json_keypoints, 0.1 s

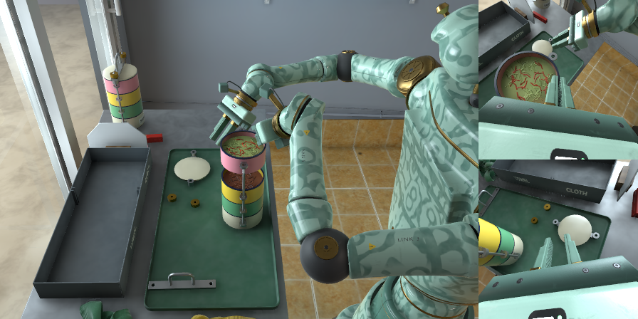R 585 -341 129, 59 38 -71, 55 -84 1, 24. L 470 -179 259, 35 -61 -71, -88 -48 -1, 4. Base. Camera 545 688 906, -2 -77 -64, -100 2 0
{"right": {"points": [514.1, -386.9, 214.1, 572.9, -322.8, 128.6, 596.9, -359.5, 128.9]}, "left": {"points": [428.0, -105.6, 344.4, 459.2, -184.6, 258.8, 479.8, -173.2, 259.0]}, "base": [0.0, 0.0, 0.000]}

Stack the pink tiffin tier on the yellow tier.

{"right": {"points": [513.9, -386.7, 214.3, 572.7, -322.6, 128.8, 596.7, -359.3, 129.0]}, "left": {"points": [427.2, -105.7, 339.8, 460.3, -183.7, 254.3, 477.8, -174.1, 254.6]}, "base": [0.0, 0.1, 0.000]}
